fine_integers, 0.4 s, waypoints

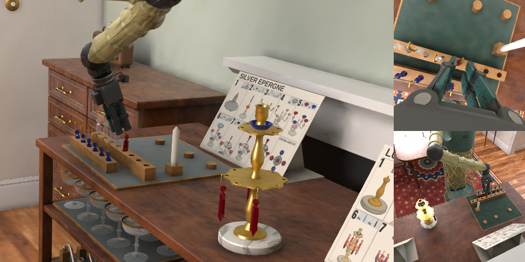R 663 53 133, 37 1 -93, 3 -100 0, 22. Base. Camera -111 -1728 657, 49 83 -26, 87 -49 7
66291,5276,13323,-30798,-435,-5918,2198,0,0,0

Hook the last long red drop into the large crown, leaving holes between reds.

66303,5217,13160,-30786,-526,-5918,1,2,0,2
